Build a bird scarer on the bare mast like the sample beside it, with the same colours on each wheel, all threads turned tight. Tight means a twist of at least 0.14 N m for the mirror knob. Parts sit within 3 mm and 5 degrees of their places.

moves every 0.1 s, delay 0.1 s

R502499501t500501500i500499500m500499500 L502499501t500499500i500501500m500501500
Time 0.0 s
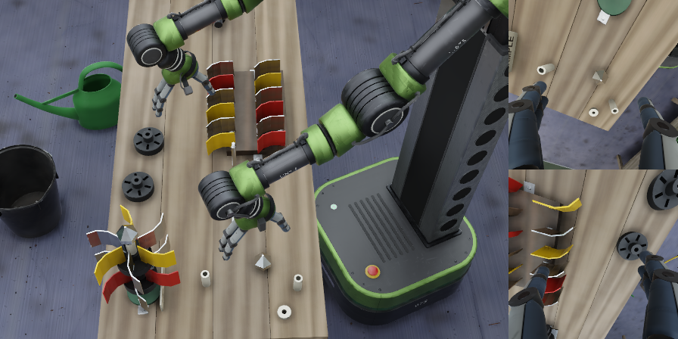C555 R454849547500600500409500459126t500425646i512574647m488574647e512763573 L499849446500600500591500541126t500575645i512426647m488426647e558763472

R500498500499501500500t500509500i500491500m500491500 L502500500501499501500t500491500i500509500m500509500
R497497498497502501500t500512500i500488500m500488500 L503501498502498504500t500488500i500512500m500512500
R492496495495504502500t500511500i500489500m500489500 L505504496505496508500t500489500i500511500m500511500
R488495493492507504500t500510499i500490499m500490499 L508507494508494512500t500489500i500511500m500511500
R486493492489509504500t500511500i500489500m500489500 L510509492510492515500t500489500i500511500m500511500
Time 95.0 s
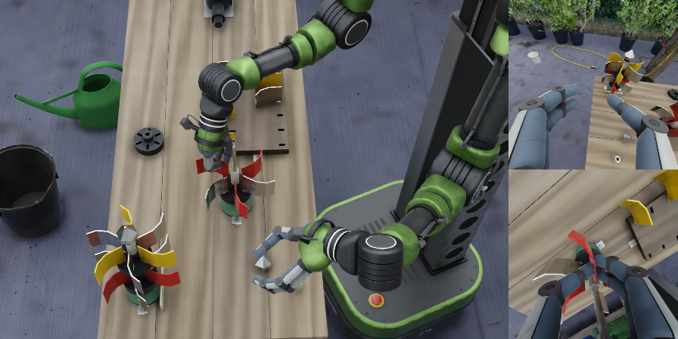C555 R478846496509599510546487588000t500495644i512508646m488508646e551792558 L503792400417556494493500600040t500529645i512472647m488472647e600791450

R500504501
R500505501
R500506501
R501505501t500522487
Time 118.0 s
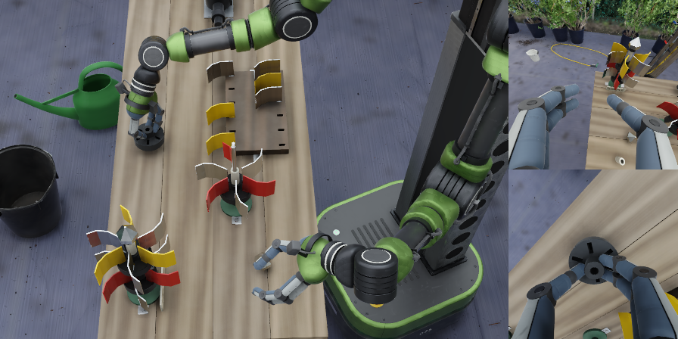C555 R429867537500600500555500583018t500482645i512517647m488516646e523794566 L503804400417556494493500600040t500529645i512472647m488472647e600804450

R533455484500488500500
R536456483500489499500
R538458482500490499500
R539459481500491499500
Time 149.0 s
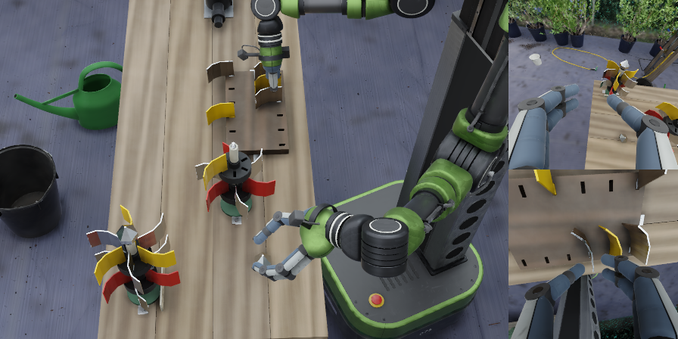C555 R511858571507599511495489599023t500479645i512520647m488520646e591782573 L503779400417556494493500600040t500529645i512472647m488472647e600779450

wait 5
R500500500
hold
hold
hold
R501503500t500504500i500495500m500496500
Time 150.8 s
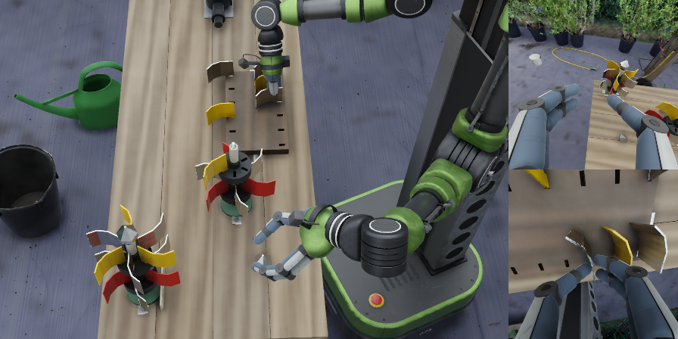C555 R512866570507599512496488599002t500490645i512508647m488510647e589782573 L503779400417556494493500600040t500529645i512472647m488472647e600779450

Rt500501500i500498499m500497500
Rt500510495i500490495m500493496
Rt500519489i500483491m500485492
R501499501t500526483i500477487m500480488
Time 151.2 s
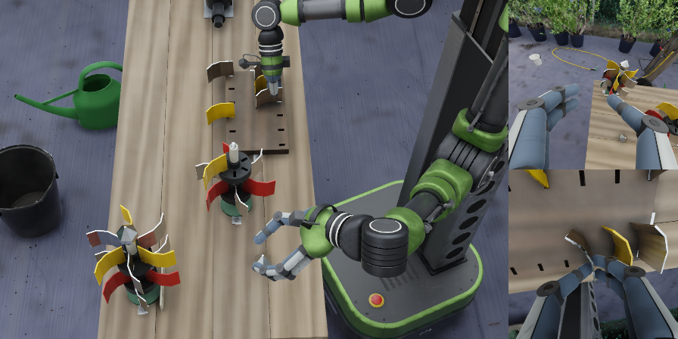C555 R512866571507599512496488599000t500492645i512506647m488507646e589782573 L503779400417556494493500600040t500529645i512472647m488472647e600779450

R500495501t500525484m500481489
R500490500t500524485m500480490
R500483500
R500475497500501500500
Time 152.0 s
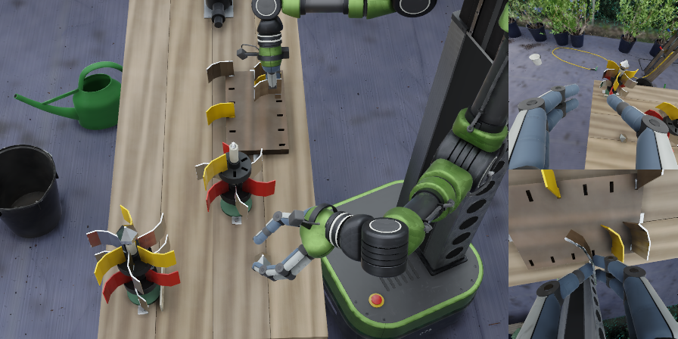C555 R510854567507599512500488599000t500493644i512506647m488507646e591782574 L503779400417556494493500600040t500529645i512472647m488472647e600779450

R482460463500509500500
R481462459500509501500
R480465455500509501500
R479467452499509500500
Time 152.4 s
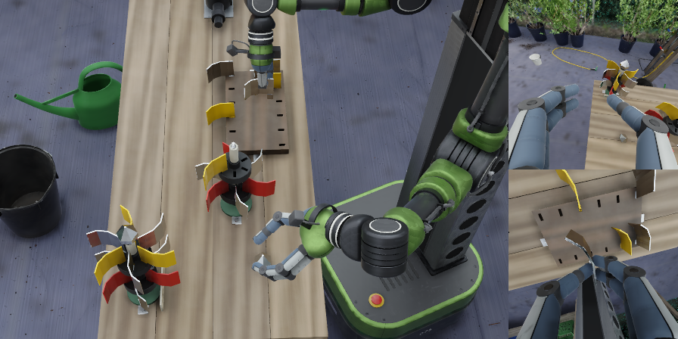C555 R504841555508599512510487599000t500493644i512506647m488507646e589782576 L503779400417556494493500600040t500529645i512472647m488472647e600779450

R478470449499509500500
R476472448499509500500
R476474446500509500500
R476476446500509501500
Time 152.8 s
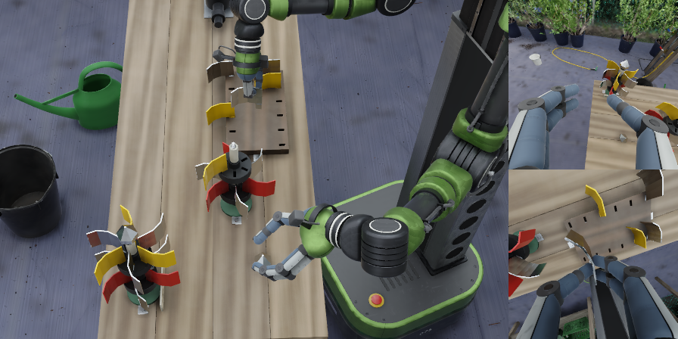C555 R497831539509599511520487597000t500493644i512506647m488507646e579784576 L503779400417556494493500600040t500529645i512472647m488472647e600779450

R476478445500509501500
R477481446499509501500
R477484446499509500500
R478487447499509500500
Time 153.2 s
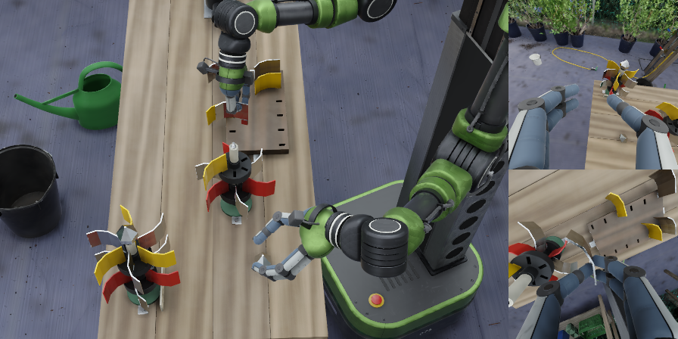C555 R490825523509599511528487595000t500493644i512506647m488507646e566783571 L503779400417556494493500600040t500529645i512472647m488472647e600779450

R478491449500510501500
R481494454500509501500
R484498462500508501500
R489500472500506501500
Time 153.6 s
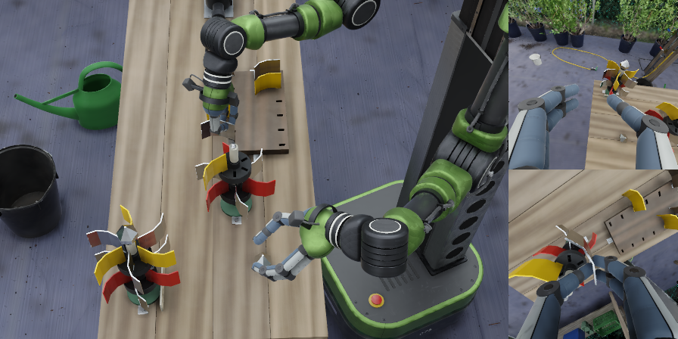C555 R482822504510599510539487591000t500493644i512506647m488507646e555781563 L503779400417556494493500600040t500529645i512472647m488472647e600779450

R493501482500505501500
R496500489
R498500496t500523486i500477487m500480489
hold
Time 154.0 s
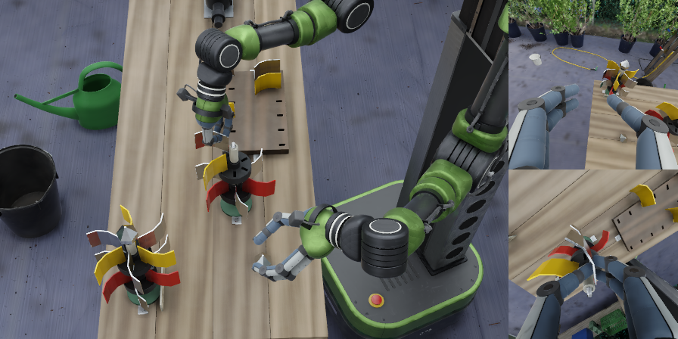C555 R479822498510599510544487589000t500493644i512506646m488507646e550779558 L503779400417556494493500600040t500529645i512472647m488472647e600779450

hold
R501499501499500500500
hold
hold
hold
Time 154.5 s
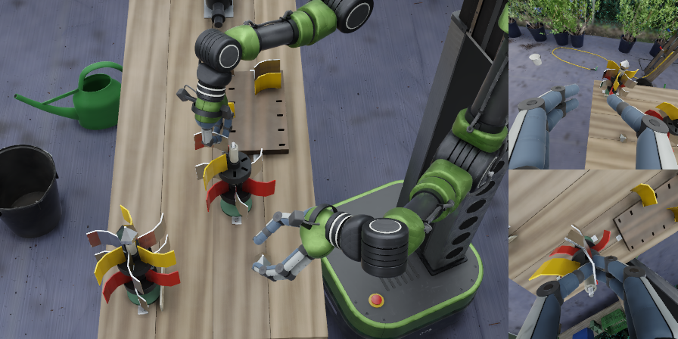C555 R479822497510599509544487589000t500493644i512506646m488507646e550779558 L503779400417556494493500600040t500529645i512472647m488472647e600779450

hold
hold
R500499502
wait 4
R500500499500501499500
R499500497500503499500
R498501495500504498500
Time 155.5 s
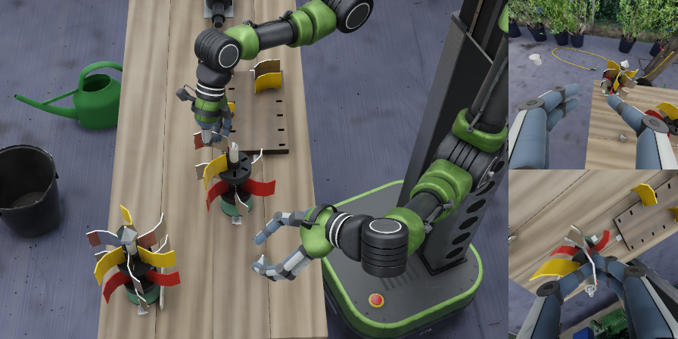C555 R478822497511599509545487589000t500493644i512506646m488507646e550779558 L503779400417556494493500600040t500529645i512472647m488472647e600779450

R498501496
R499502498
R500503500
R501504501
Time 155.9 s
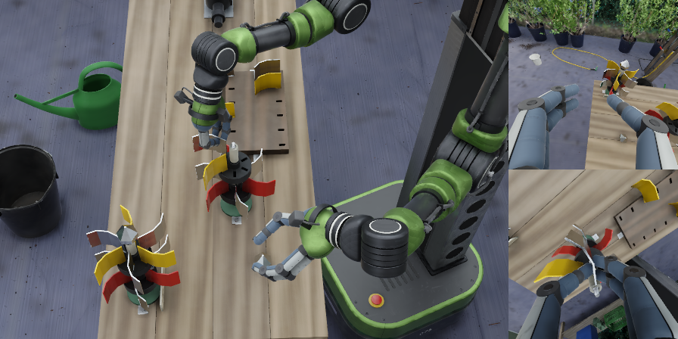C555 R478823496513599509547486587000t500493644i512506646m488507646e549779557 L503779400417556494493500600040t500529645i512472647m488472647e600779450

R501505501
R501506501
R501505501
hold
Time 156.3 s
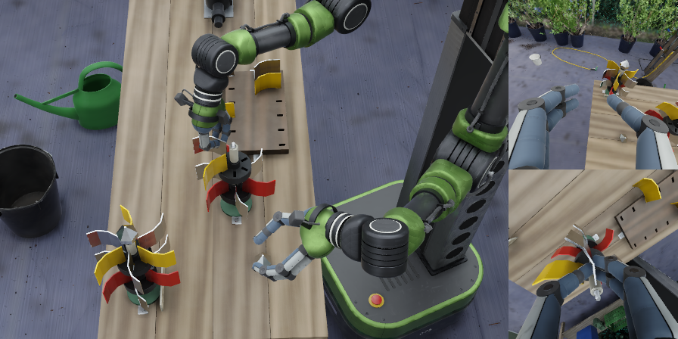C555 R478825496513599509547486587000t500493644i512506646m488507646e549779557 L503779400417556494493500600040t500529645i512472647m488472647e600779450

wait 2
Rt500522487m500479489
hold
R501501501
R501506501
R500509500500497500500
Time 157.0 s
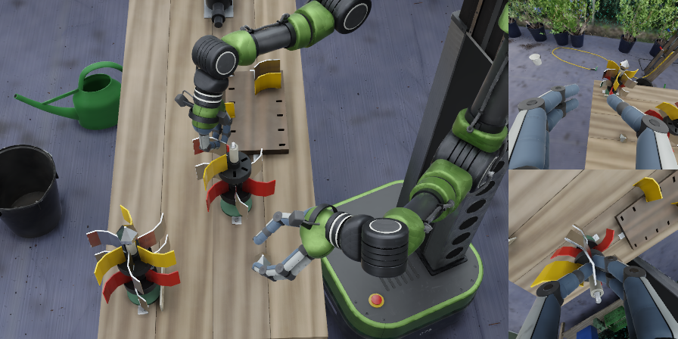C555 R478826496513599509547486587000t500493644i512506646m488507646e549779557 L503779400417556494493500600040t500529645i512472647m488472647e600779450

R499509498500490500500
R498505495500480500500
R498502491500470500500
R498500488499461500500
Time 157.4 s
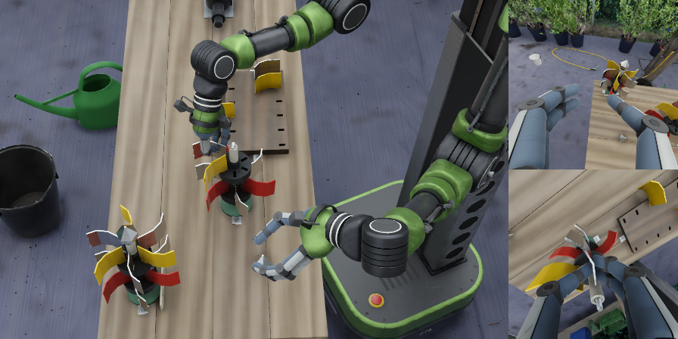C555 R478828495512599510539486591000t500493644i512506646m488507646e548778556 L503779400417556494493500600040t500529645i512472647m488472647e600779450

R500500485499455500500
R502499484499453500500
R504499485499453500500
R505499486499457500500
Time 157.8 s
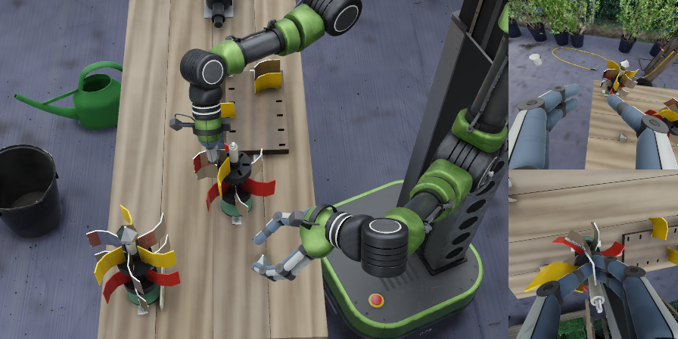C555 R477829491506599514494486599000t500493644i512506646m488507646e542775552 L503779400417556494493500600040t500529645i512472647m488472647e600779450

R506500489500463500500
R505499492500471500500
hold
hold
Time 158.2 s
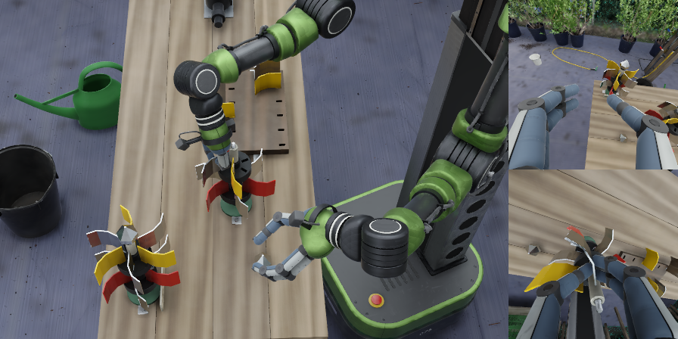C555 R478829486499599515452486587000t500493644i512506646m488507646e538772547 L503779400417556494493500600040t500529645i512472647m488472647e600779450

hold
hold
hold
R501500501t500514493i500485493m500487494
R501500501500499500500t500502499i500497499m500498499
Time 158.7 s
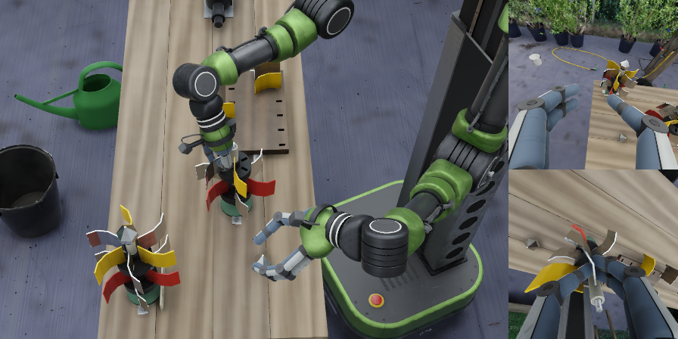C555 R478829486499599515446487583000t500493644i512506646m488507646e538772546 L503779400417556494493500600040t500529645i512472647m488472647e600779450

R501497501t500499500i500501500m500501500
R501493502t500498500i500503500m500503500
R500486503500501500500t500497500i500503500m500503500
R500479505500502500500t500494500i500508500m500506500
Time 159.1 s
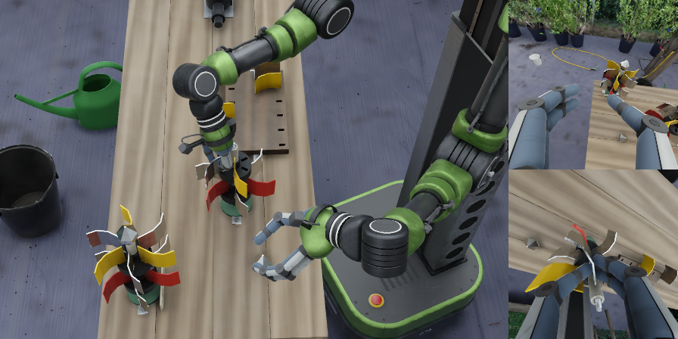C555 R478828486498599515446486583001t500490645i512508647m488509646e538772546 L503779400417556494493500600040t500529645i512472647m488472647e600779450

R498473513500505500500t500489500i500511499m500510500
R495471523499508500500t500491501i500510500
R493477537499512500500i500506500
R492487547499514499500
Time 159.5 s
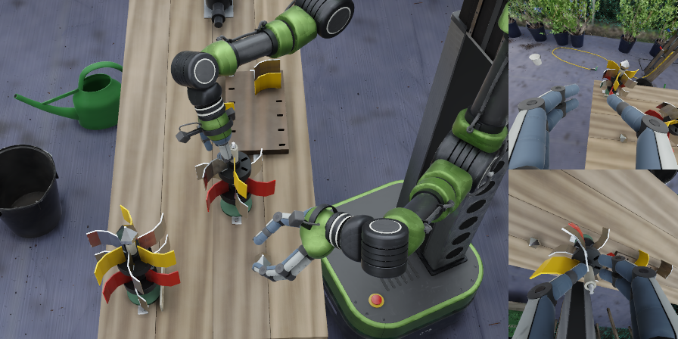C555 R478821489499599515450487585019t500481645i512517646m488517646e538773548 L503779400417556494493500600040t500529645i512472647m488472647e600779450

R494502553500514499500
R496513555500514499500
R498523555500513500500
R500529555500512500500
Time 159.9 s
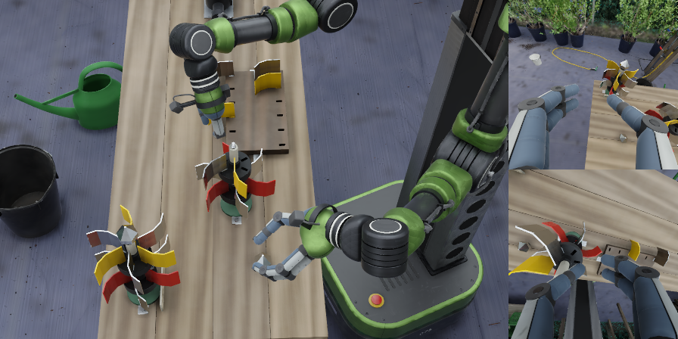C555 R475819504502599514463488592023t500480646i512519647m488519646e541776556 L503779400417556494493500600040t500529645i512472647m488472647e600779450

R501534554500511500500
R503536553500510500500
R504538553500509500500
R505540552500509500500
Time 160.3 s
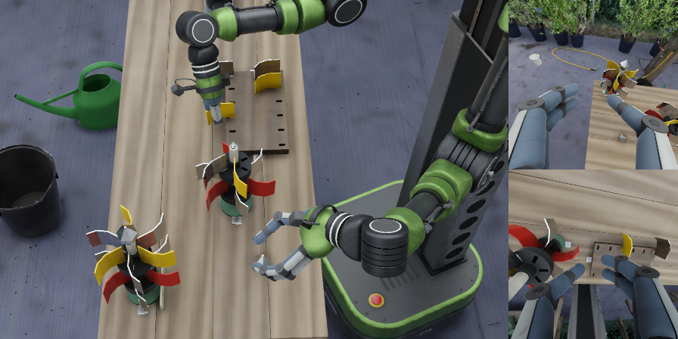C555 R475829522504599513476488596023t500480646i512519647m488519646e548780565 L503779400417556494493500600040t500529645i512472647m488472647e600779450

R505540551500508501500
R506540550500508501500
R507540550500507500500
R507539548500507500500
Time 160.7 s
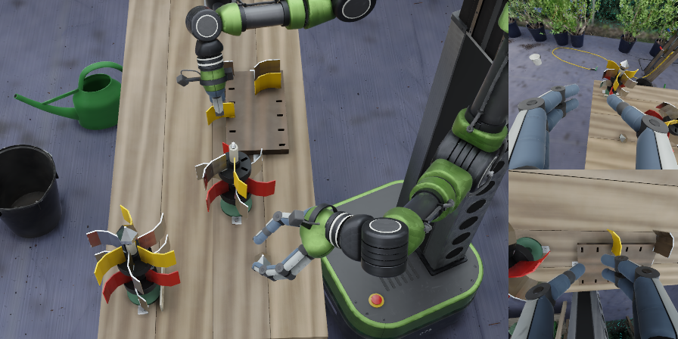C555 R477843538505599512485489598023t500480646i512519647m488519646e555782570 L503779400417556494493500600040t500529645i512472647m488472647e600779450

R507536544500506500500
R506530537501505501500
R505522527501504501500
R504514518
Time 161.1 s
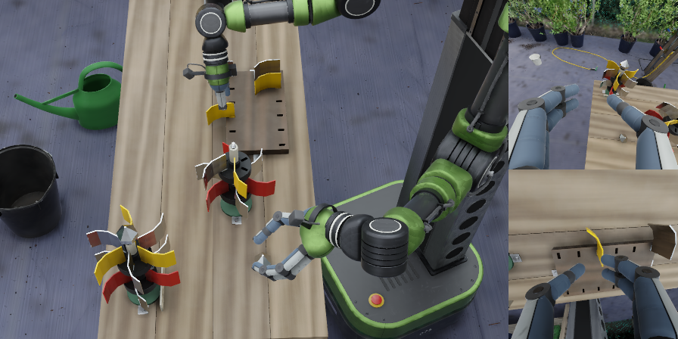C555 R479855553506599511492489599023t500480646i512519647m488519646e558783573 L503779400417556494493500600040t500529645i512472647m488472647e600779450

R503507510500502500500
hold
hold
hold
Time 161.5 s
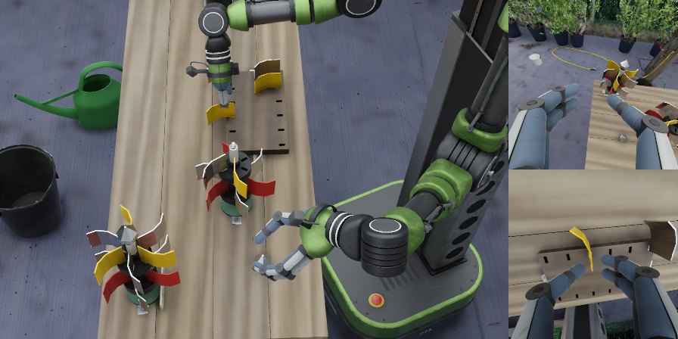C555 R480858557507599512495489599023t500480646i512519647m488519646e559783574 L503779400417556494493500600040t500529645i512472647m488472647e600779450

R500503500t500504500i500496500m500497500
R500507499t500505500i500495500m500496500
R500513499500501500500t500505500i500495500
R500518499t500505500i500495500m500496501
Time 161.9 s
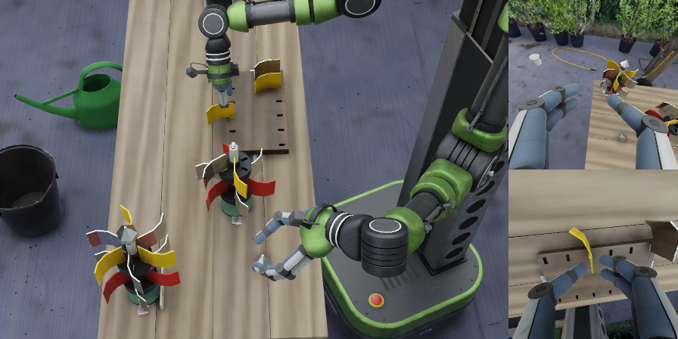C555 R479859557507599512495489599018t500482646i512517647m488517646e559783574 L503779400417556494493500600040t500529645i512472647m488472647e600779450

R501518499t500505500i500495500m500496500
R501515500t500505500i500495500m500496500
R501509500t500505500i500495500m500495500
Rt500505500i500495500m500495500
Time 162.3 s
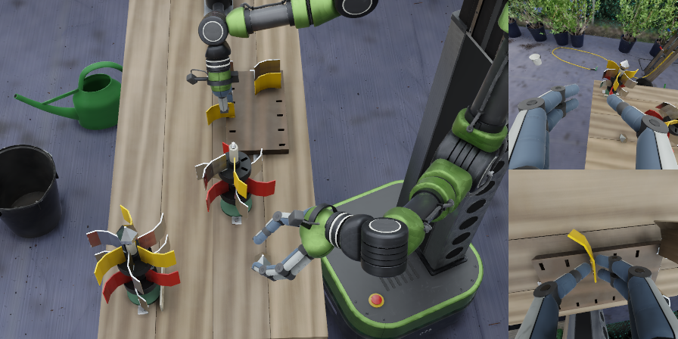C555 R479865557507599512496489599006t500489646i512511647m488513646e557782574 L503779400417556494493500600040t500529645i512472647m488472647e600779450

Rt500505500i500495500m500495500
Rt500501500i500499500m500495500
Rt500501500i500498500m500499500
Rt500511495i500491496m500492497
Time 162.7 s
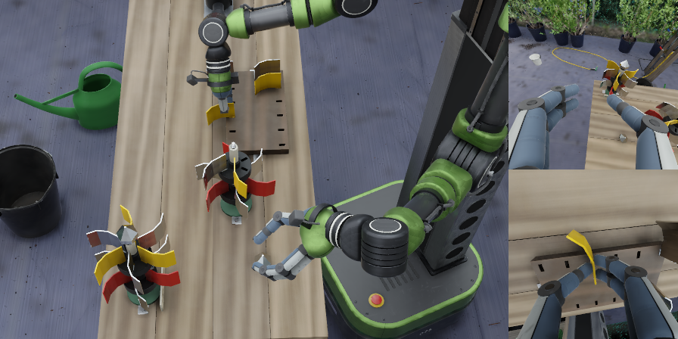C555 R479866557507599512496489599000t500491646i512509647m488508647e557782574 L503779400417556494493500600040t500529645i512472647m488472647e600779450

Rt500521488i500483491m500485492
Rt500528482i500477487m500479488
R501500500t500526483i500478488
hold
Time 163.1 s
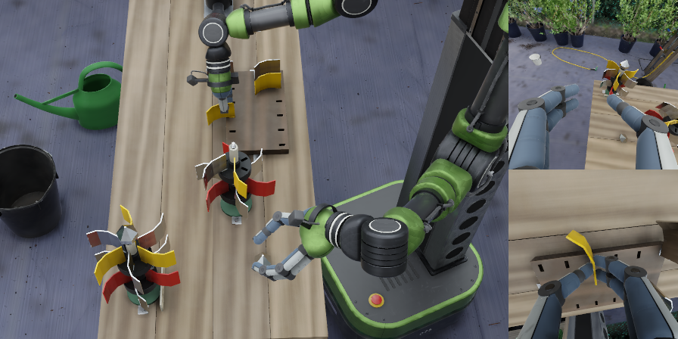C555 R479866557507599512496489599000t500494645i512507646m488507646e557782574 L503779400417556494493500600040t500529645i512472647m488472647e600779450

Rt500525484
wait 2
R501496500
R501492500
R501485500
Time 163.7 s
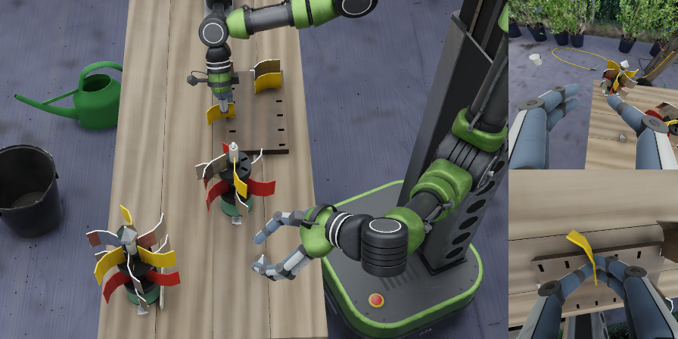C555 R479866557507599512496489599000t500494644i512507646m488508646e557782574 L503779400417556494493500600040t500529645i512472647m488472647e600779450

R501479499500501500500
R501470496500502500500
R500462490500505500500
R500456481500507500500
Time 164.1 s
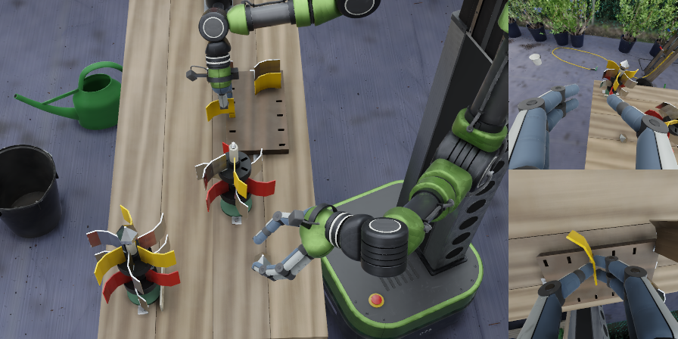C555 R479861556507599512496489599000t500494644i512507646m488508646e559783574 L503779400417556494493500600040t500529645i512472647m488472647e600779450

R500453472501510500500
R500453463501511500500
R500454457500512500500
R500457451500512501500
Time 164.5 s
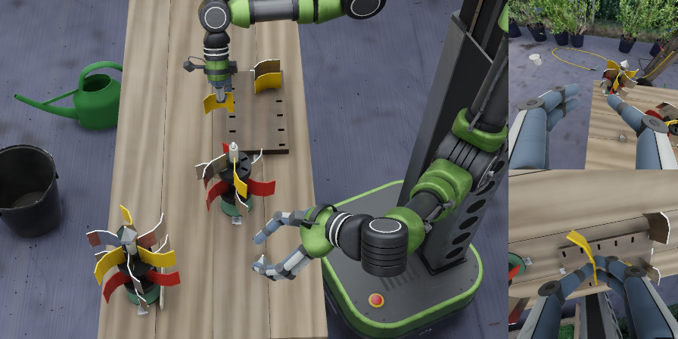C555 R479846548508599512506488599000t500494644i512507646m488508646e561783573 L503779400417556494493500600040t500529645i512472647m488472647e600779450

R500459447500512501500
R500463445500512500500
R500466443500513500500
R500471443500513500500
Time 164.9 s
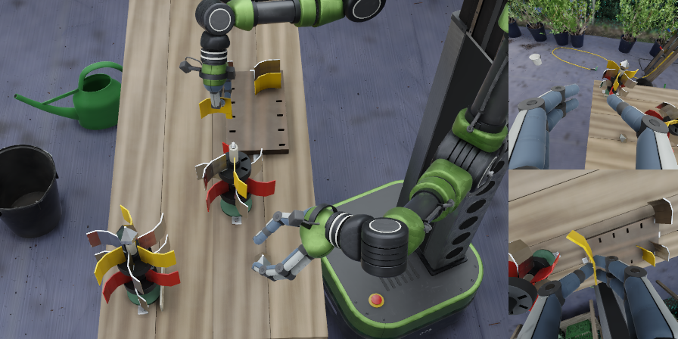C555 R479834534508599512518487598000t500494644i512507646m488508646e559783570 L503779400417556494493500600040t500529645i512472647m488472647e600779450

R500476443500512501500
R501481445499512501500t500524485i500478488m500479489
R501486448499512501500
R502492456499511500500
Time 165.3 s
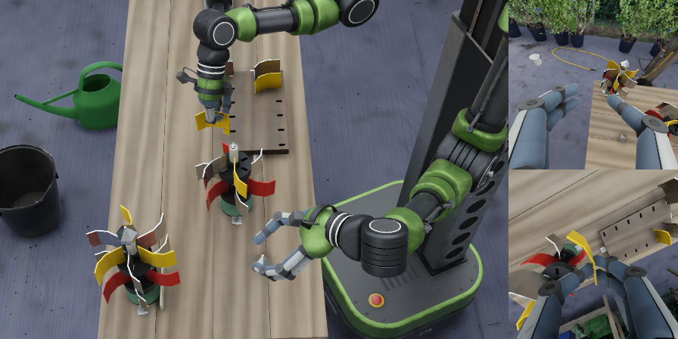C555 R478824513510599511533487593000t500494644i512507646m488507646e554781564 L503779400417556494493500600040t500529645i512472647m488472647e600779450

R502496464500509500500
R501499476500507500500
R501500485
R501500493499503501500
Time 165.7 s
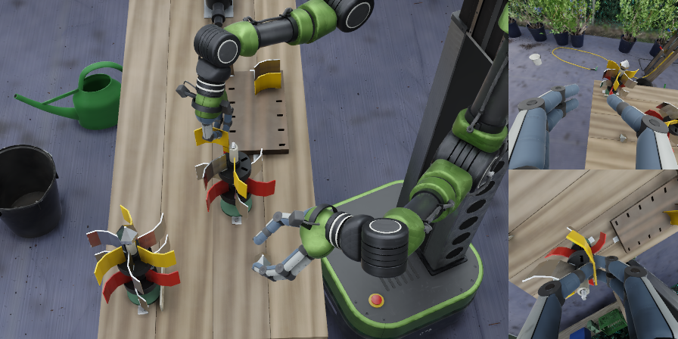C555 R479822500511599510543487589000t500494644i512507646m488507646e550780559 L503779400417556494493500600040t500529645i512472647m488472647e600779450

hold
hold
hold
hold
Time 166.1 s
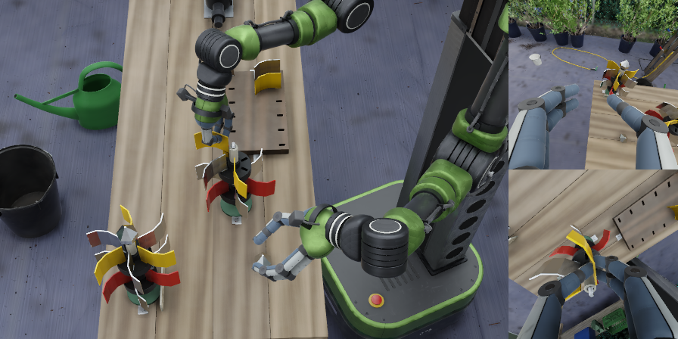C555 R479822498510599509546487588000t500494644i512507646m488507646e550779558 L503779400417556494493500600040t500529645i512472647m488472647e600779450

hold
R500500501
R499500499
R498500497500501501500
R498500495501501502500
R498501496
